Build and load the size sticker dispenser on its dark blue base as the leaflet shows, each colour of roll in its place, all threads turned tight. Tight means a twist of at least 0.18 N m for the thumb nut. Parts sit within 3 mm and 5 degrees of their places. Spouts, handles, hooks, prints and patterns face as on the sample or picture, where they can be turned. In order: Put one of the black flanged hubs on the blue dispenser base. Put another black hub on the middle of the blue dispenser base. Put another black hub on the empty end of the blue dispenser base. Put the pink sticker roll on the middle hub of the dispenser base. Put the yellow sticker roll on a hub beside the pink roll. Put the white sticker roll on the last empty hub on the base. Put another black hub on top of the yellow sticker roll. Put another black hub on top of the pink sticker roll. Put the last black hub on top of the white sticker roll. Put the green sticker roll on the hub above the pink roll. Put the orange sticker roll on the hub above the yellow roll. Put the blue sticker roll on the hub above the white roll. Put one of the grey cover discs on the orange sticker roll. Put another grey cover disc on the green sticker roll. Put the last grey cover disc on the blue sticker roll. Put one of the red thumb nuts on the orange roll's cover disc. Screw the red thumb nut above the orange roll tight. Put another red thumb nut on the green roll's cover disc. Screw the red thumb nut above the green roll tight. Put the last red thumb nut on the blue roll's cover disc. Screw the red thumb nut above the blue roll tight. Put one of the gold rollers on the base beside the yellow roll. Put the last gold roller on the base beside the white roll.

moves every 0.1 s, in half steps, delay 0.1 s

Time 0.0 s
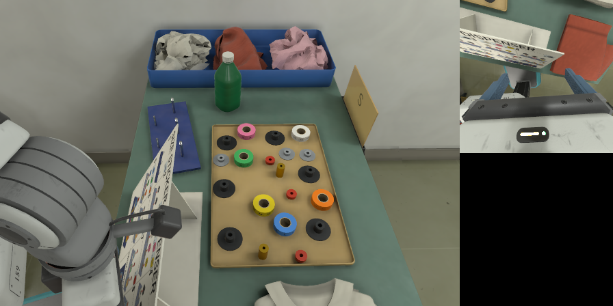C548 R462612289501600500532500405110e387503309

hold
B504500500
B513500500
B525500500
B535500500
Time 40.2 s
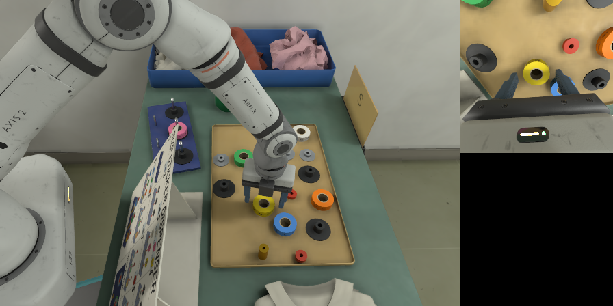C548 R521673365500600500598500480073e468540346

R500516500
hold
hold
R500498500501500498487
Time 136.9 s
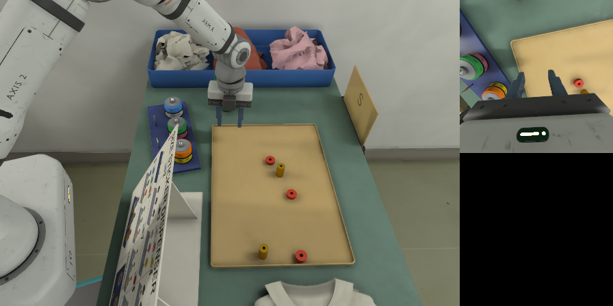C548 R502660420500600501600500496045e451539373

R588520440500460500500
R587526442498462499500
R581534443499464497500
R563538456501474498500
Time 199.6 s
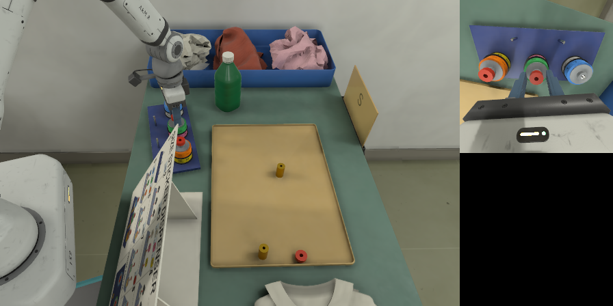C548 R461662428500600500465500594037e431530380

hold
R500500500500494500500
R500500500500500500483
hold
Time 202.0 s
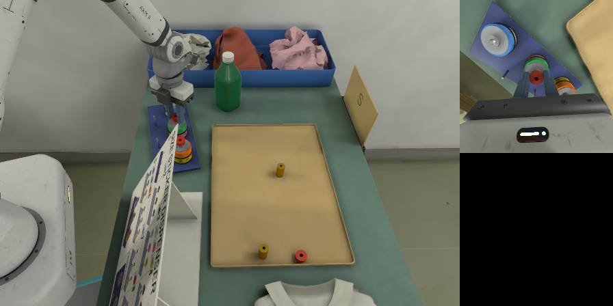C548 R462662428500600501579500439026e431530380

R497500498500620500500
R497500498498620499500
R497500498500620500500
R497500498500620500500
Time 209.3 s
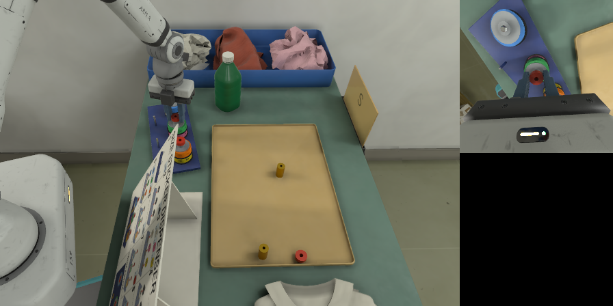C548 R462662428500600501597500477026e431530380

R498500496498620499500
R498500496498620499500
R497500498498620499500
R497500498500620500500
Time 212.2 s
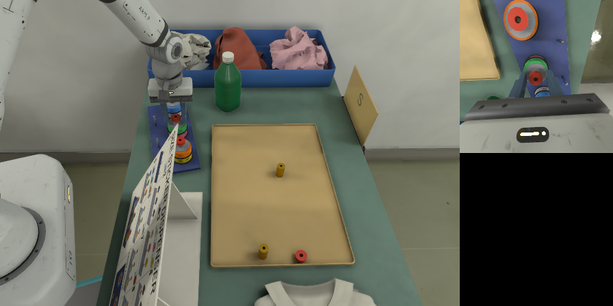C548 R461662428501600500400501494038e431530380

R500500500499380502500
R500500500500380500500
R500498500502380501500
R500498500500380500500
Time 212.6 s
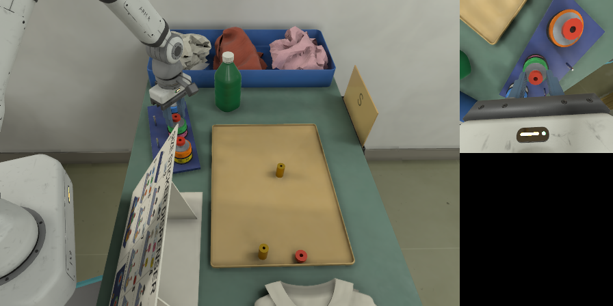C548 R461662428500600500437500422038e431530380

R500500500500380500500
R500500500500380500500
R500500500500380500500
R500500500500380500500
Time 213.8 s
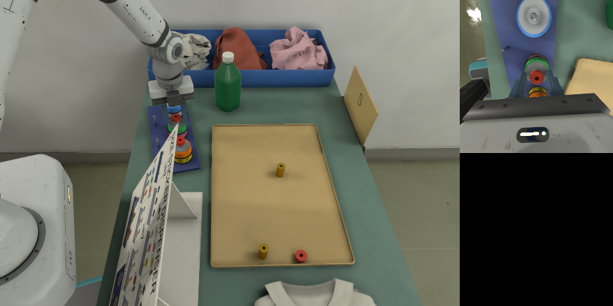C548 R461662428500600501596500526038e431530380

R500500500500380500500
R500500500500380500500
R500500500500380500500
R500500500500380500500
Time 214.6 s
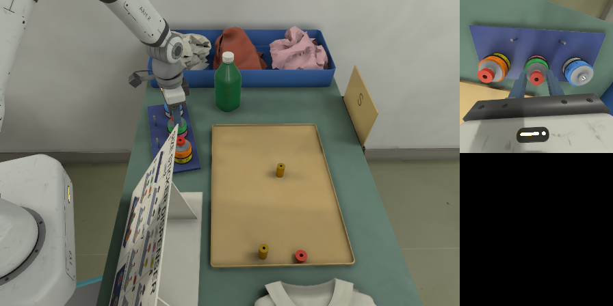C548 R461662428500600500455500589038e431530380

R500500500500450500500
hold
R500500500500498500500
R500498500500500500483
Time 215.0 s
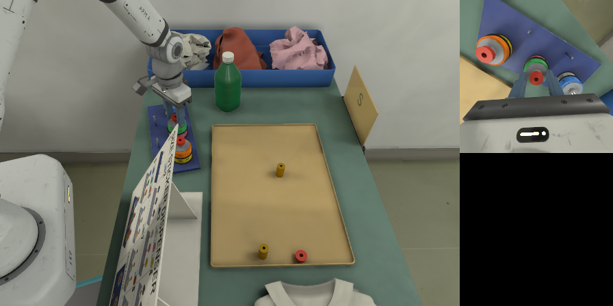C548 R461662428500600500428500569038e431530380

hold
R500500500
hold
hold
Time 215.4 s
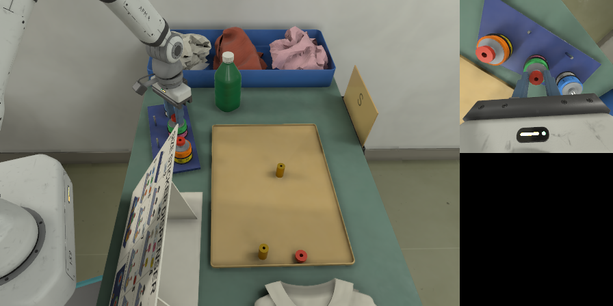C548 R461662428500600500428500569026e431530380

hold
R500500500502524501500
R500500500500568500494
R500500500500604500500
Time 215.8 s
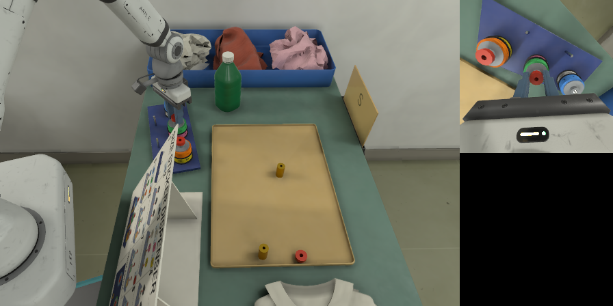C548 R461662428500600500432500573026e431530380

R500500500500618500500
R500500500501620498500
R500500500501620498500
R501500498500618500500
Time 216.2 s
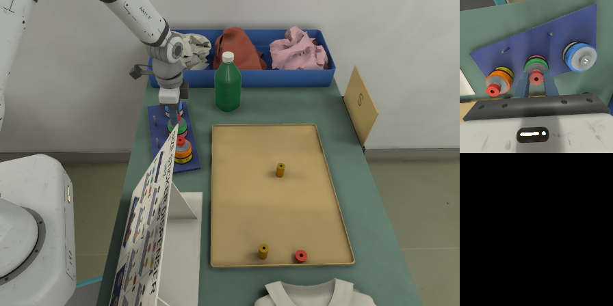C548 R461662428500600500512500599025e431530380

R501500498500618500500
R499500497500618500500
R499500497498620499500
R499500497498620499500
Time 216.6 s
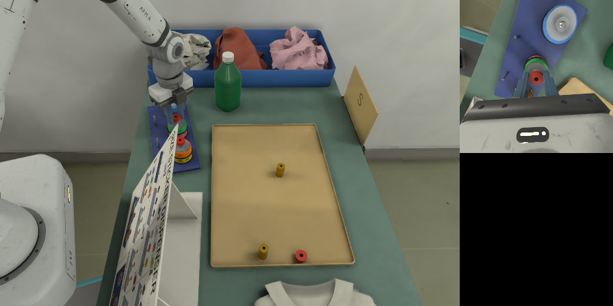C548 R461662428500600501581500559025e431530380

R499500497498620499500
R499500497498618499500
R498500496498618499500
R498500496498618499500
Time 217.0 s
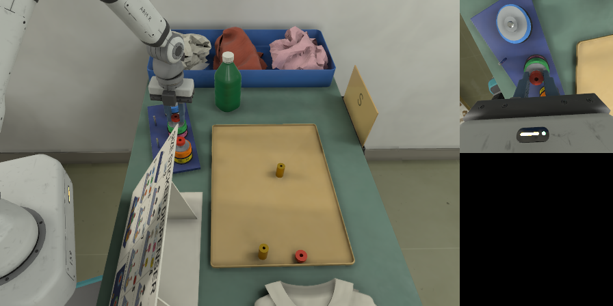C548 R462662428500600501598500480025e431530380

R498500496498620499500
R498500496498620499500
R498500496498620499500
R497500498497618501500
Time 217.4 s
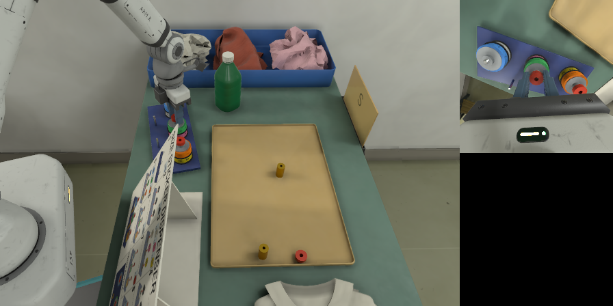C548 R462662428500600501560501420025e431530380

R495500497497618501500
R497500498499618502500
R497500498499620502500
R496500500499620502500
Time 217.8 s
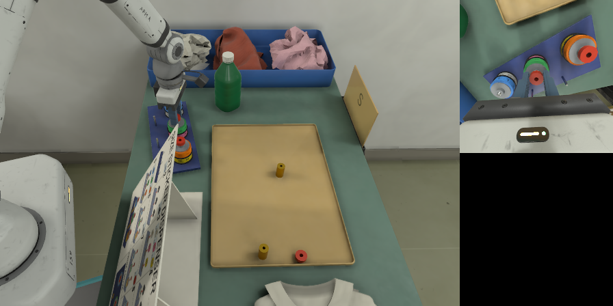C548 R462662428501600501472501404025e431530380

R496500500499620502500
R496500500499618502500
R496500500499618502500
R497500501499594502500
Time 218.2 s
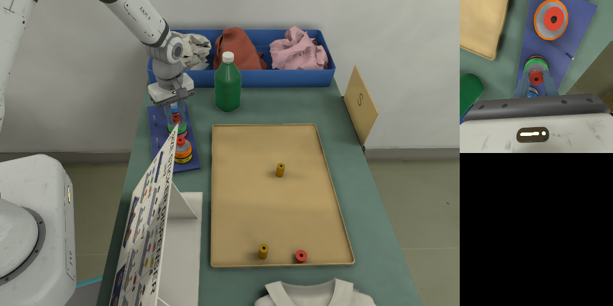C548 R462662428501600501410501456025e431530380

R497500501500552500500
hold
hold
hold
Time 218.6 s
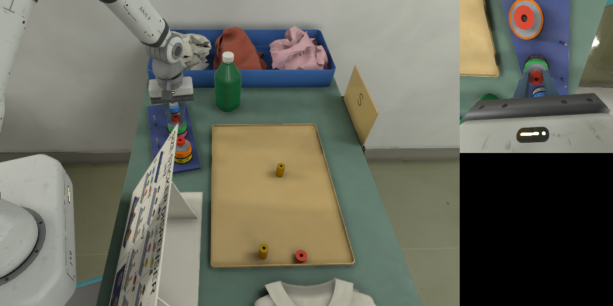C548 R462662428501600500401501486025e431530380

R497500501500502500515
hold
hold
hold
hold
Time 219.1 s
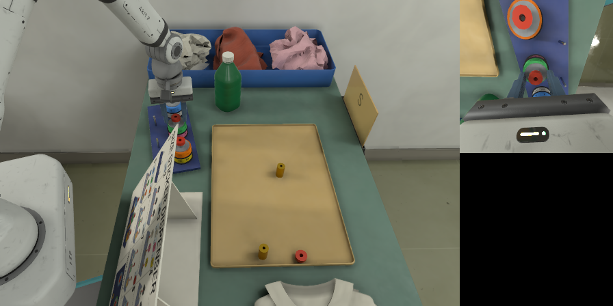C548 R461662428501600500401501487040e431530380

R500500500
R500494500
R500480500
R506462494500498500500
R515448486500492500500
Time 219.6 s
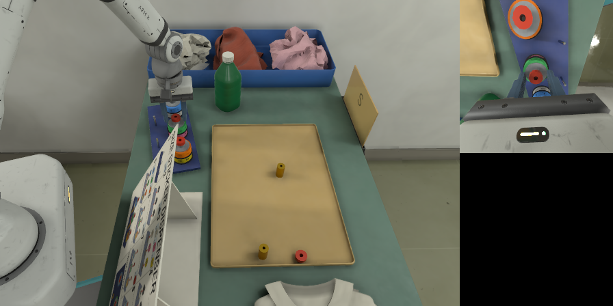C548 R461662428501600500401501487040e430529379

R536452470500484500500
R562468448499474502500
R581490432499468502500
R590504425500464500500
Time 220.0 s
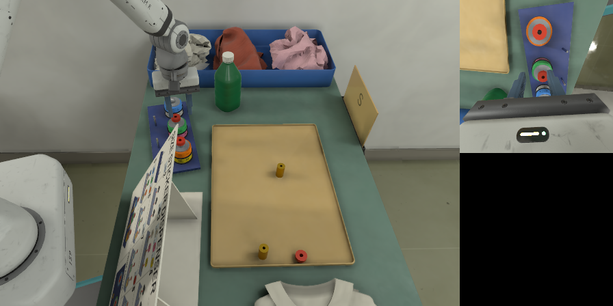C548 R468652422501600500403501477040e431525372

R588512424500462500503
R584514424500460500500
R582514423500460500505
R577514422499458497500
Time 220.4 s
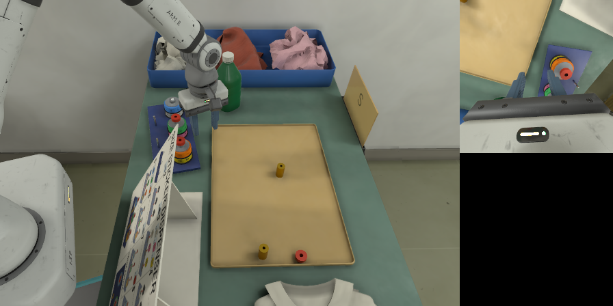C548 R486654407500600501412500452043e441525365

R575512423499458497500
R572512424500460500500
R570512423500460500500
R567514421498460499500
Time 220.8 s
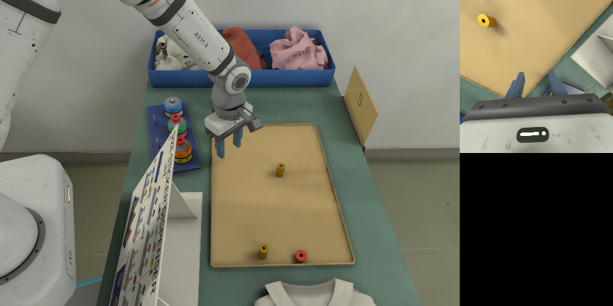C548 R501656391500600501429501429045e450528358

R565512420498460499500
R563514416500460500500
R563514412500460500500
R559512410498460499500
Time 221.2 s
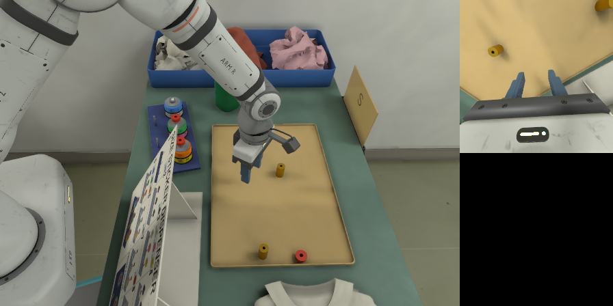C548 R513659377500600500448500414045e459531349

R559512407498460499500
R558514404500460500500
R558516400500460500500
R556518396501462498500
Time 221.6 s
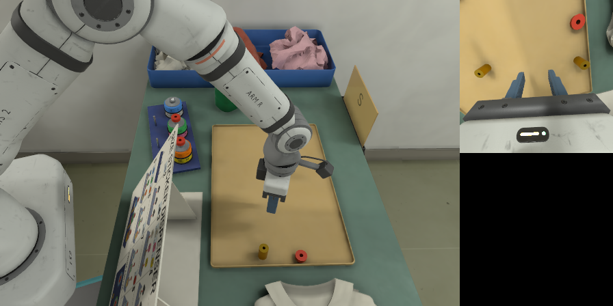C548 R527662356500600500478500403045e466535340

R551522400499464497500
R545530410498470499500
R535534435498478499500
R521534464
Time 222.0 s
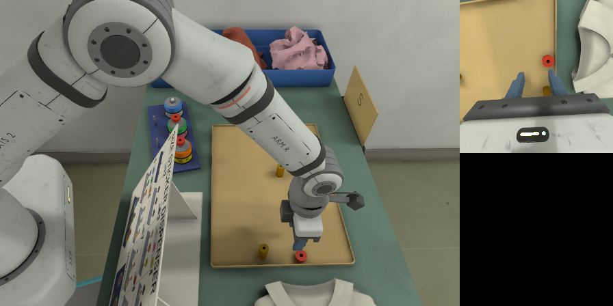C548 R536666338501600501500501400045e473541329

R508524486
hold
hold
R500498500
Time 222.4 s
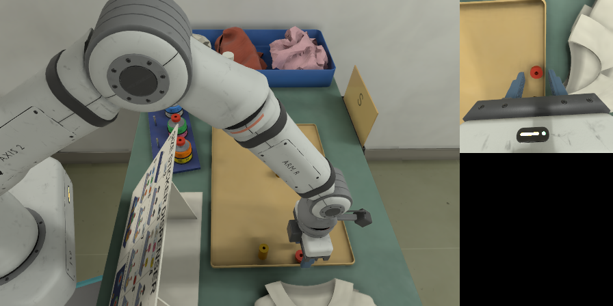C548 R540672331501600500507500400045e476546326

hold
R500502500
R500510500
R498518499500500500489
R500524500
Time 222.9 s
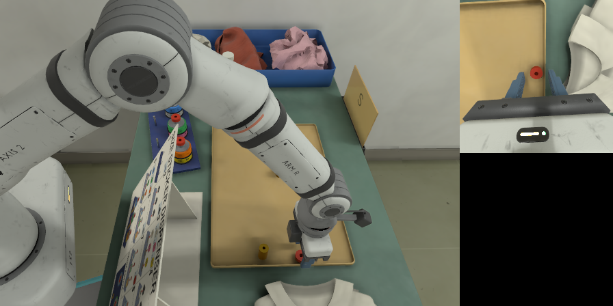C548 R540672331501600500507500400045e477546326

R498524499
R500516500
R499512502499500502488
hold
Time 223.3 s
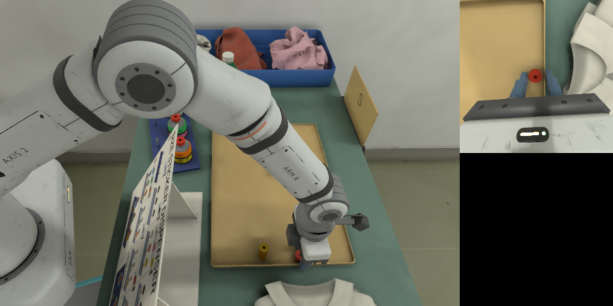C548 R540675331502600500507500400035e478548326

hold
R499512502502500501500
hold
R499512502502500501497
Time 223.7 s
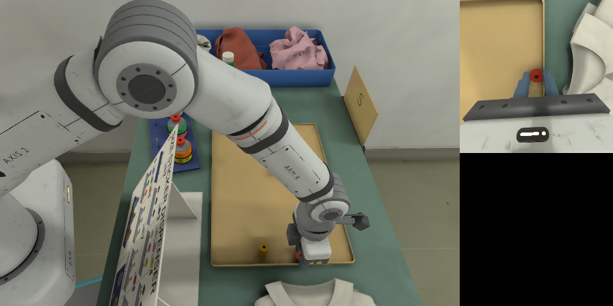C548 R541675331501600499507499400025e478548327

R499512502502500501497
R499512502502500501497
R499512502502500501497
R499512502502500501497
R499508502502500501497
R499504502
R499500502500500500520
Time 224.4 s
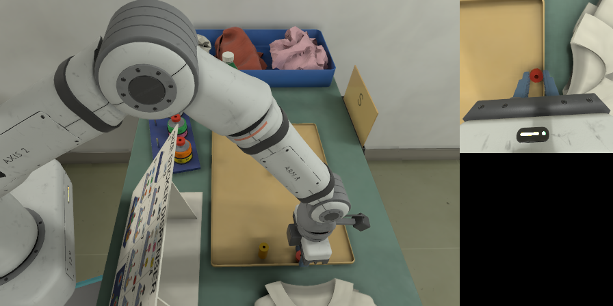C548 R541675331501600500507500400025e478548327

hold
hold
hold
hold
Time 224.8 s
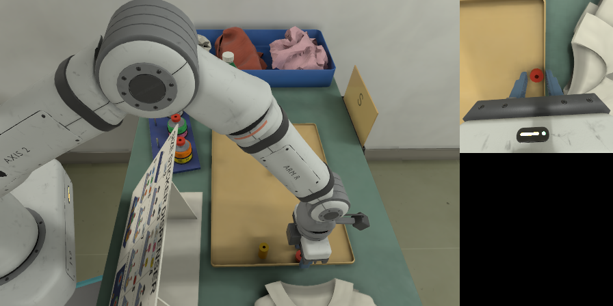C548 R540675331501600500507500400040e478548327

hold
R498496499
R498490499
R500480500
R500470500
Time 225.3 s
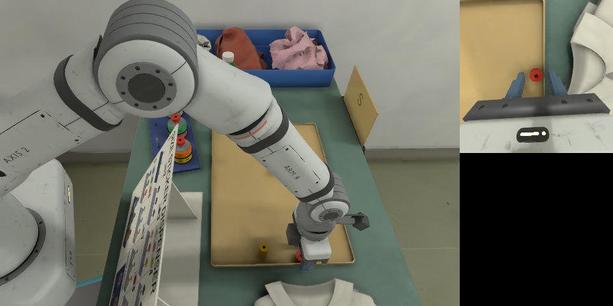C548 R540675331501600500507500400045e478547327

R500468500
R500474500
R500484500
hold
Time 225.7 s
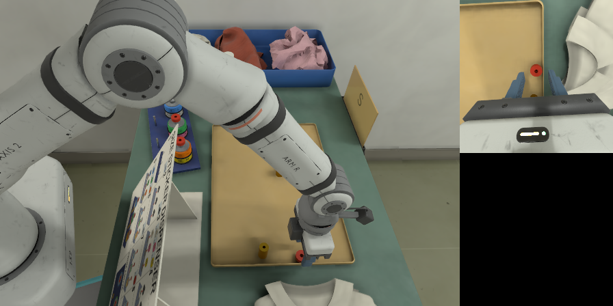C548 R540669331501600500507500400045e475544326

hold
hold
R500510500
R500520500
R500530500
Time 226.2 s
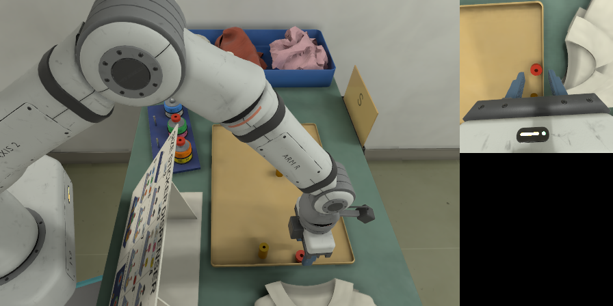C548 R540669331501600500507500400045e475544326

R500532500502500501489
R500530500
R501526498
R500514500
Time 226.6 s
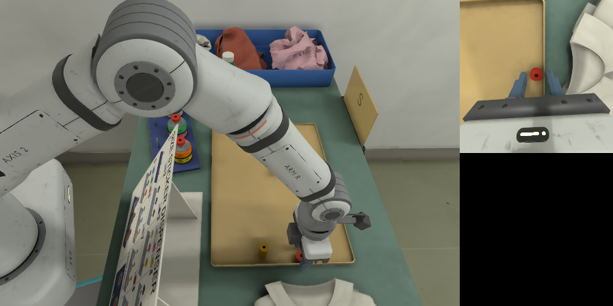C548 R540675331500600501507500400034e478548326

R500506500
hold
R500500500500500500488
hold
